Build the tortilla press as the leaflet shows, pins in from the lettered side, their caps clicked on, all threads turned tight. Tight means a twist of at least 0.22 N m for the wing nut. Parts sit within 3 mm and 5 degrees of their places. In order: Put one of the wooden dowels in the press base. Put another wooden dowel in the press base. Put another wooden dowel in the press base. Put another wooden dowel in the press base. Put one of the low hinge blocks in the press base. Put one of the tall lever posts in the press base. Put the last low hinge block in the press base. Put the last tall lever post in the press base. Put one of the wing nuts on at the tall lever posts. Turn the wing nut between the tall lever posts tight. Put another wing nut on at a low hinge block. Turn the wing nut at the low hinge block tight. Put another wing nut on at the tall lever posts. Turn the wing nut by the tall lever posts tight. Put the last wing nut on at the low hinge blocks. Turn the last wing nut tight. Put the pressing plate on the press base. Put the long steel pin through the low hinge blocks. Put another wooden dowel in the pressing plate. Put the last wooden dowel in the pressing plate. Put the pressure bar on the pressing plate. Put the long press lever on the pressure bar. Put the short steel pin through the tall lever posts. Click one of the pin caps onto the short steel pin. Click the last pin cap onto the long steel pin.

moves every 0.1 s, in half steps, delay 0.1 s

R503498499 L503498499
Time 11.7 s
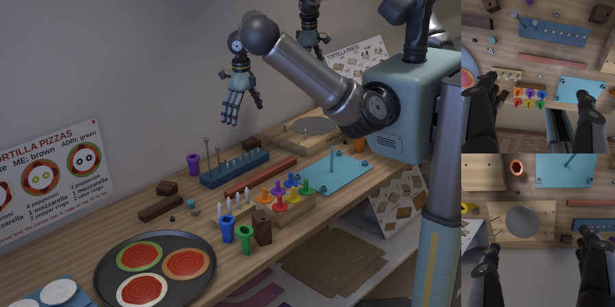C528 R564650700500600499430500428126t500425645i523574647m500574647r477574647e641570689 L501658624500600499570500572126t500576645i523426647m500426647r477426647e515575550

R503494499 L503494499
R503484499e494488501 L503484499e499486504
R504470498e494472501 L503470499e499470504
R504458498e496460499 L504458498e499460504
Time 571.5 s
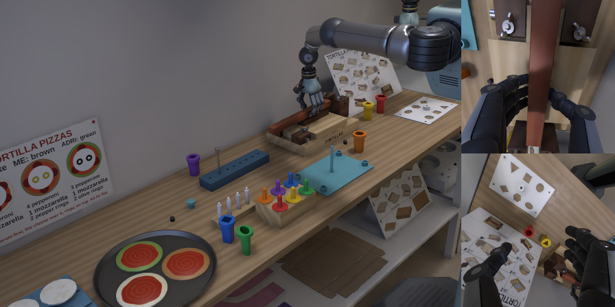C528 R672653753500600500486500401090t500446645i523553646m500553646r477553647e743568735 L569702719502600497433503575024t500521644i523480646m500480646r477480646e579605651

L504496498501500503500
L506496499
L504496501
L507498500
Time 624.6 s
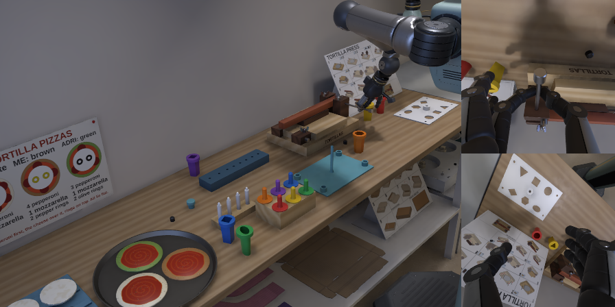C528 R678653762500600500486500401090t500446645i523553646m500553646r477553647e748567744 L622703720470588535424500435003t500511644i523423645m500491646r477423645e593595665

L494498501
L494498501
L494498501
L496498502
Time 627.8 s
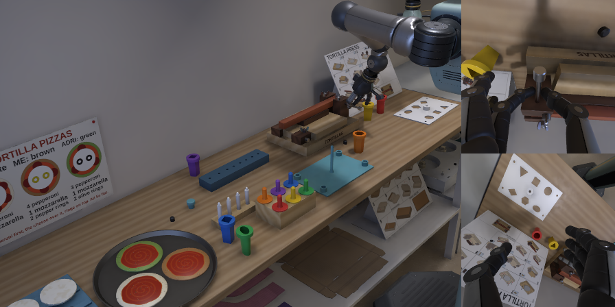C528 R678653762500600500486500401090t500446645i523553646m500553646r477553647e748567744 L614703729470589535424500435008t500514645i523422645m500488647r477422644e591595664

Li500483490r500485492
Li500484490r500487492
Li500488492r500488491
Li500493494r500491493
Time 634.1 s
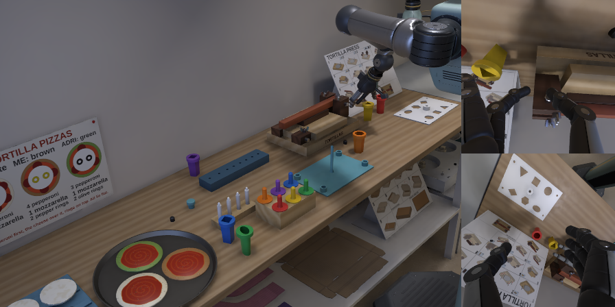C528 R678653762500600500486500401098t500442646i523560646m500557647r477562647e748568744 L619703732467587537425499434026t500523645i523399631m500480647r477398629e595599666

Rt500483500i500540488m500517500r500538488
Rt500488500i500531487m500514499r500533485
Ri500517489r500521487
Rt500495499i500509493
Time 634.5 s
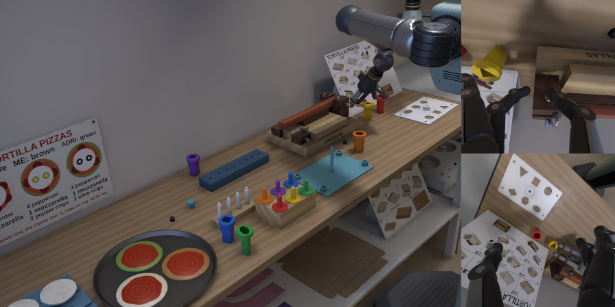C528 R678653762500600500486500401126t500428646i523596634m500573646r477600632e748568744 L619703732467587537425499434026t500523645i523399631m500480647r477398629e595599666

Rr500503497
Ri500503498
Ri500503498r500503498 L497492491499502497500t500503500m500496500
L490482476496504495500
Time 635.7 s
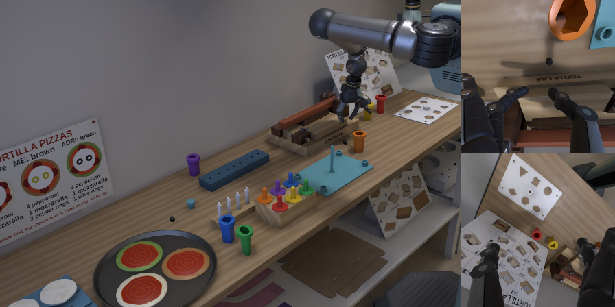C528 R678653762500600500486500401126t500424645i523603629m500574646r477602629e748568744 L602710702495599510412501452032t500526645i523399631m500476647r477398629e569597645

L481562468479512488500
L491546484
L497528493498502499500
L501514496
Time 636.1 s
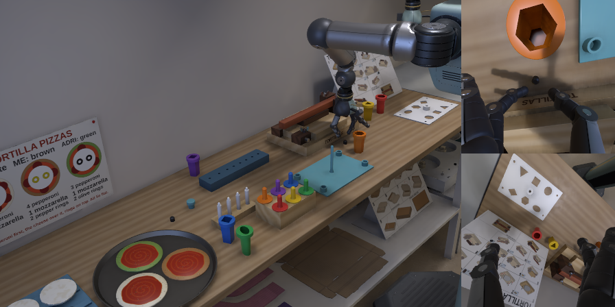C528 R678653762500600500486500401126t500424645i523603629m500574646r477602629e748568744 L600720698501600501410502457032t500526645i523399631m500476647r477398629e569604645

L501506498500500500500
hold
hold
hold
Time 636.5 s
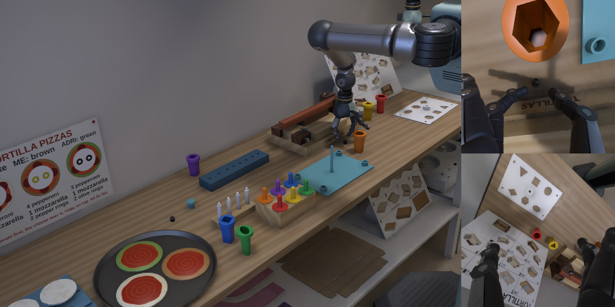C528 R678653762500600500486500401126t500424645i523603629m500574646r477602629e748568744 L600721698501600500410502457032t500526645i523399631m500476647r477398629e569605645

L506504499
L513510499
L511514498
L502514497
L499516497e507508507
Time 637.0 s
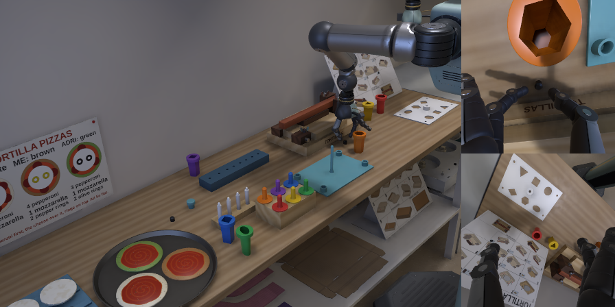C528 R678653762500600500486500401126t500424645i523603629m500574646r477602629e748568744 L602724698502600500410502457032t500526645i523399631m500476647r477398629e570607646

L498516499
L499514497
L499512497
L499510497
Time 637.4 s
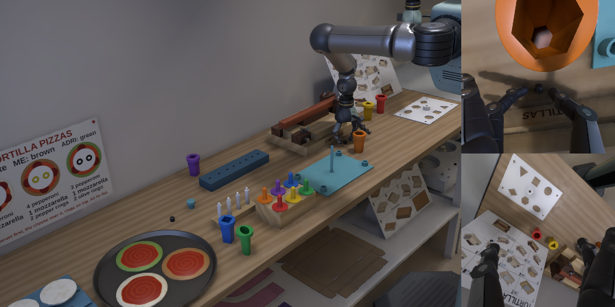C528 R678653762500600500486500401126t500424645i523603629m500574646r477602629e748568744 L602728698502600500410502457032t500526645i523399631m500476647r477398629e571609647

L499506497
L501506496
hold
hold
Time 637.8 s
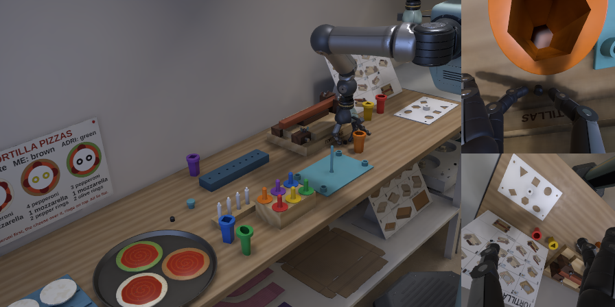C528 R678653762500600500486500401126t500424645i523603629m500574646r477602629e748568744 L602728698501600501410501457032t500526644i523399631m500476647r477398629e571609647

hold
L501502496t500500501
hold
L501500496
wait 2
Lt500497500i500498498m500504500
Lt500495500m500506500
Lt500495500
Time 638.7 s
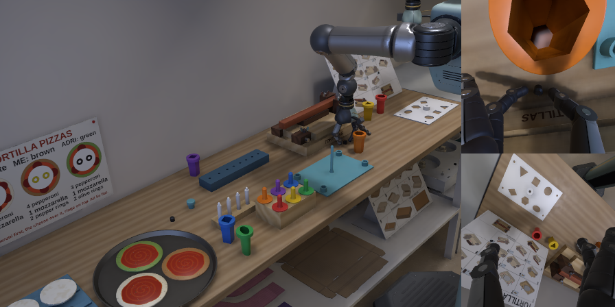C528 R678653762500600500486500401126t500424645i523603629m500574646r477602629e748568744 L601728698501600500410501457030t500525645i523399631m500477647r477398629e571609647

Lt500494500i500498498m500506500
Lt500494500m500506500
Lt500494500m500506500
Lt500494500m500506500
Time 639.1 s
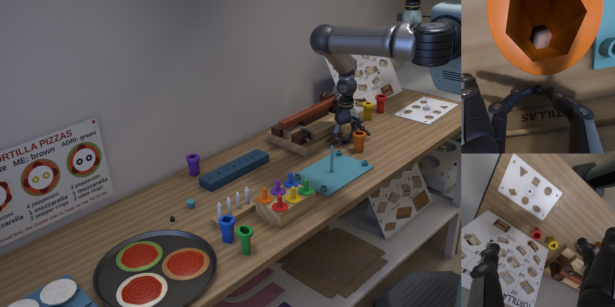C528 R678653762500600500486500401126t500424645i523603629m500574646r477602629e748568744 L601728698501600500410501457018t500520645i523400631m500485647r477398629e571609647

Lt500494500m500506500
Lt500498499m500502499
Lt500495498i500498498m500507497r500501501
Lt500492497i500501501m500511495r500505504
Lt500490496i500505504m500513494r500506505
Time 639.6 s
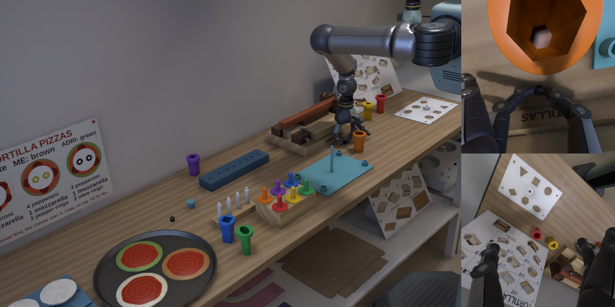C528 R678653762500600500486500401126t500424645i523603629m500574646r477602629e748568744 L601728698501600500410501457012t500518645i523401632m500488647r477399630e571609647

Li500507505r500506505
Li500507505m500513495r500506505
L501498496i500507505r500507505
L501492496i500507504r500507504
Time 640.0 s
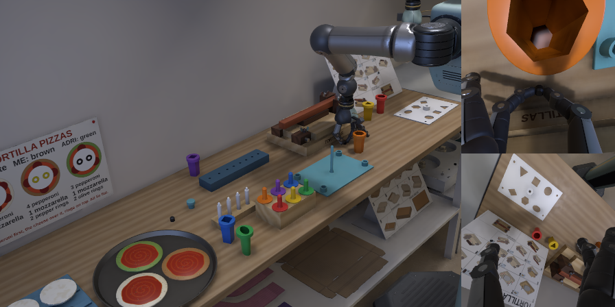C528 R678653762500600500486500401126t500424645i523603629m500574646r477602629e748568744 L601728698501600500410501457011t500517645i523408637m500488647r477405636e571609647

L499484497i500507504r500507504
L501478498i500505503r500507504
L502476497i500506503m500513494r500507504
L501476496r500507504
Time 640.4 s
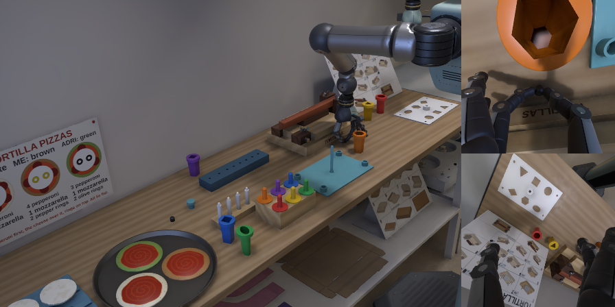C528 R678653762500600500486500401126t500424645i523603629m500574646r477602629e748568744 L602725698502600501410502457011t500517645i523415642m500488647r477414641e570606646

L498480496r500506503
L499488497i500504502r500505503
L501494498
hold
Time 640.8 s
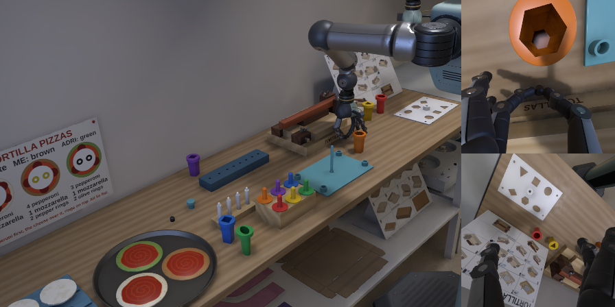C528 R678653762500600500486500401126t500424645i523603629m500574646r477602629e748568744 L602722698501600501410502457011t500517645i523420644m500489646r477421645e570605646

L499498497
L499498497
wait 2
L499472497
L499444497e494462494
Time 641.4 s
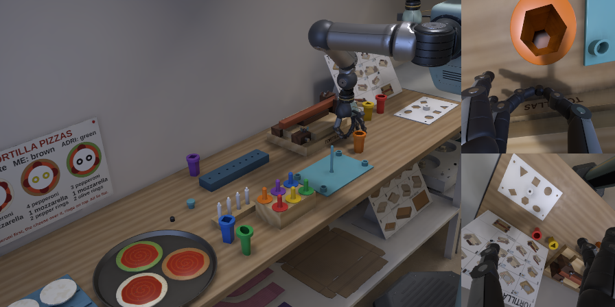C528 R678653762500600500486500401126t500424645i523603629m500574646r477602629e748568744 L602719698502600501410502457011t500517645i523422645m500489646r477422646e569603645

L499420497e494442491
L502406497
L501398498
L499402497
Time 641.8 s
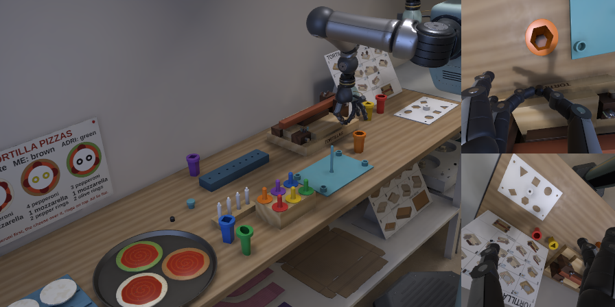C528 R678653762500600500486500401126t500424645i523603629m500574646r477602629e748568744 L602700698501600501410502457011t500517645i523422645m500489646r477422646e567590642

L499416497
L499436497
L501466496
hold
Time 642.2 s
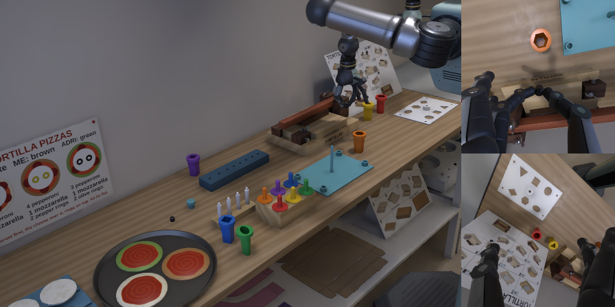C528 R678653762500600500486500401126t500424645i523603629m500574646r477602629e748568744 L602686698501600501410502457011t500517645i523422645m500489646r477422646e567582639

L499498497
hold
hold
hold
B503500500
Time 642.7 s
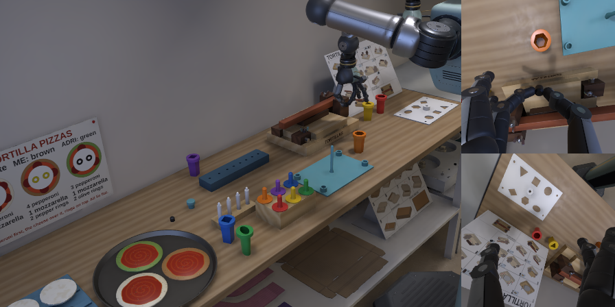C528 R678653762500600500486500401126t500424645i523603629m500574646r477602629e748568744 L601686698501600501410501457011t500517645i523422645m500489646r477422646e567582639

B512500500
B524499500
B535499499
B541499499
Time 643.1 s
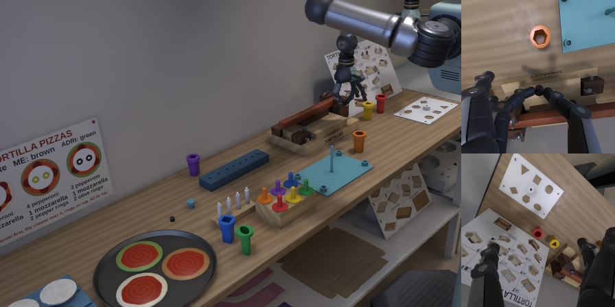C528 R674652766499600501486500401126t500424645i523603629m500574646r477602629e742568751 L598686702501600501410501457011t500517645i523422645m500489646r477422646e561582646

B543499499
B539498500
B531499500
B519499500
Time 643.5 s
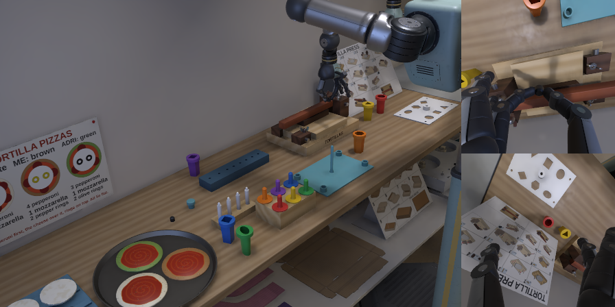C528 R660654783500600500485500401126t500424645i523603629m500574646r477602629e732568764 L584687719502600500410502457011t500517645i523422645m500489646r477422646e550582659

B507500499
hold
hold
hold
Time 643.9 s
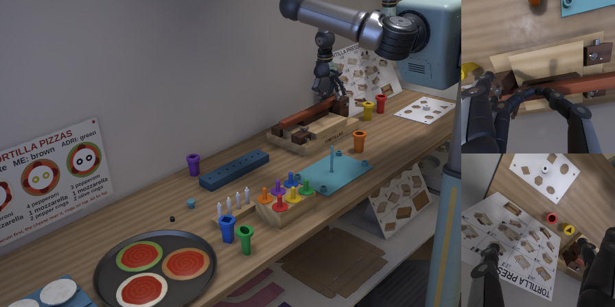C528 R661653783500600500485500401126t500424645i523603629m500574646r477602629e732568765 L584686719501600501410501457011t500517645i523422645m500489646r477422646e549582661

hold
hold
hold
hold
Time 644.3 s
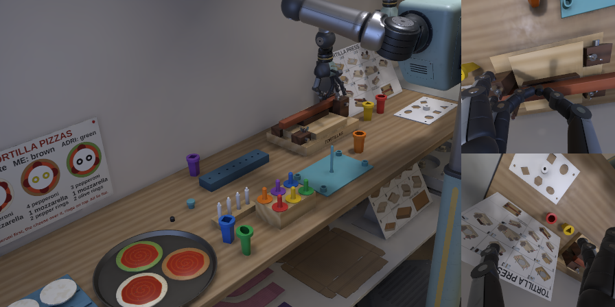C528 R660653784500600500485500401126t500424645i523603629m500574646r477602629e731568765 L584687720501600500410501457011t500517645i523422645m500489646r477422646e549582661

hold
hold
Rt500502500m500497500 L501492498499512504500
Rt500506500m500494500 L500486500497528508500
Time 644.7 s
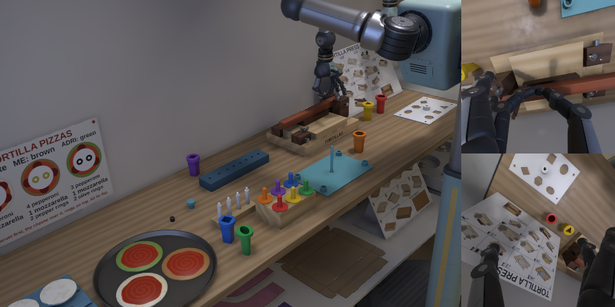C528 R661653783500600500485500401126t500425645i523603629m500573646r477602629e731568765 L584686719500600500408500460011t500517645i523422645m500489646r477422646e550581661

Rt500509500m500491500 L504484501495542514500
Rt500510500m500490500 L509486501495552518500
Rt500510500m500490500 L512488501498558521500
R497498493t500509500m500489500 L513488499500560522500e536470525
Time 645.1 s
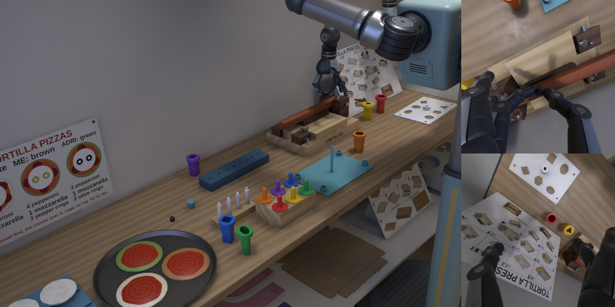C528 R660653783500600500485500401110t500434645i523603629m500562647r477602629e731568765 L585683720490599499401490491011t500517645i523422645m500489646r477422646e557576667

R482498480502498501500t500507499m500489500 L511490498503560521500e534470521
R466498465502494504500t500506499m500489500 L511490498504560519500e529472515
R448500448501482513500t500506499m500489500 L510492500507558519500
R434504436501472520500t500507500m500489500 L510492500509558518500
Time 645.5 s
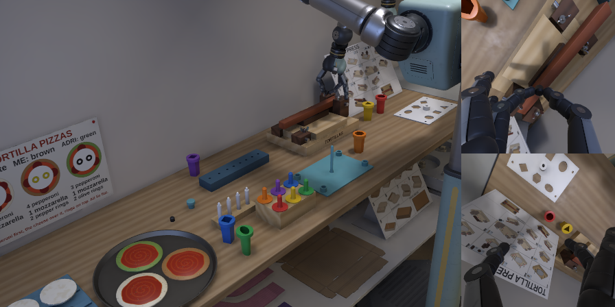C528 R655653779497600501489500401089t500443645i523603629m500549647r477602629e729567765 L587681721476597509410475535011t500517645i523422645m500489646r477422646e563570670

R429506433500468522500t500508500m500488500 L513492499512558518500
R429508430499466523500t500509500m500488500e486506507 L513490499513560516500
R428508432498464525500t500509500m500488500e486508507 L510492500514560515500
R428508432495464525500t500509500m500488500e480512508 L508492498515558513500
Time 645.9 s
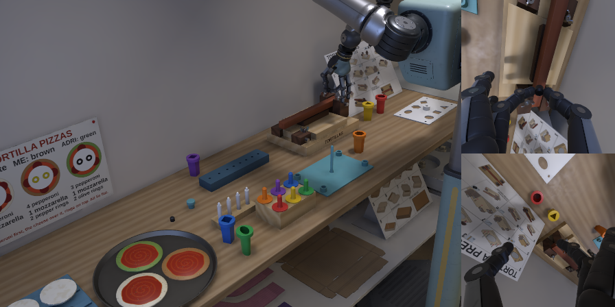C528 R640655764481598498513500401067t500451645i523603629m500536647r477602629e726568767 L590680722473592529437460567011t500517645i523422645m500489646r477422646e562566668

R427508434493466524500t500509500m500495500e476514510 L508492498519558511500
R428510432492466523500t500509500m500495500e469516513 L507492500520558509500
R425510432492466523500t500510500m500497500e464520514 L507492497520560506500
R427512434490466522500t500511500e459522514 L507492497519560503500e415548404
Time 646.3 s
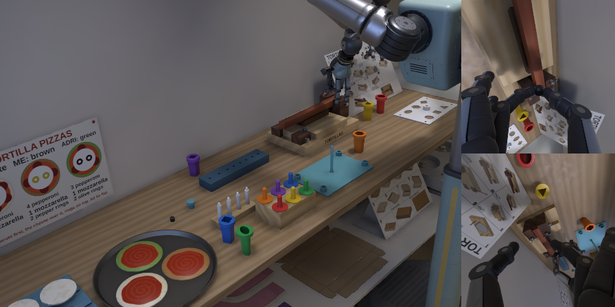C528 R624657750467593486538500408049t500461645i523603629m500527647r477602629e719571769 L592678723484584551474446580011t500517645i523422645m500489646r477422646e552568657

R428514435488466521500m500499500e455524513 L506492499519558503500e408572390
R430514436487468520500t500507499i500499501m500488497r500498502e449524514 L504492501521558502500e419586380
R434520441488472518500t500501500i500499500m500499500r500501500e443526512 L504494501521558497500e436586377
R440524445490476515500t500503500 L504494501521560495500
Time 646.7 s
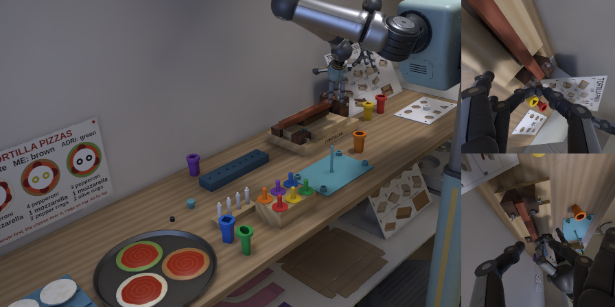C528 R608660736459586469559500420033t500470645i523603629m500521646r477602630e708576772 L594677724508576565509435575011t500517645i523422645m500489646r477422646e535584633

R458524459494486508500t500503500i500501499m500505501 L505490503521562495500e471568411
R479520478498496503500i500502498 L505490503520562492500e484556438
R492512490 L505490503518560491500
R501508496i500504496 L505488503517556490500
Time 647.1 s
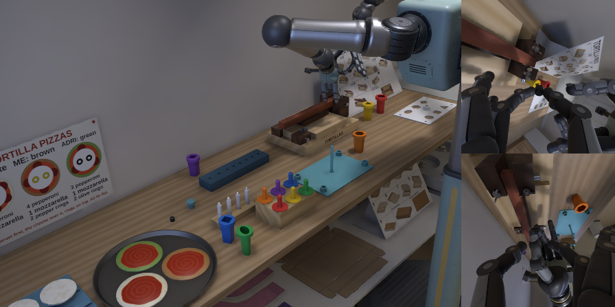C528 R599665728457582462566500425034t500472645i523600632m500524646r477602630e700579773 L595675724542565564535424555011t500517645i523422645m500489646r477422646e531594619

R503504499i500504496 L503490499511542491500
L498490496506526494500
R501498498 L496492495502512497500
L497494493
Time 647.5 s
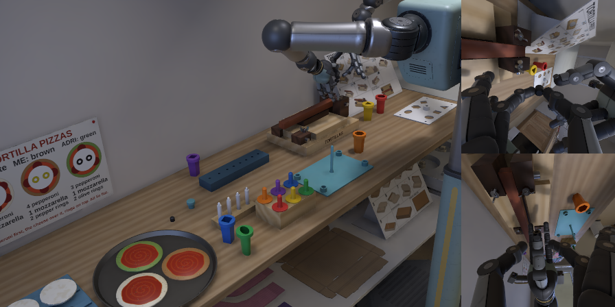C528 R599666728457582462566500425034t500473645i523599632m500525646r477602630e700580773 L595673724561558554543418538011t500517645i523422645m500489646r477422646e531595619

hold
L502496497
L501498498
hold
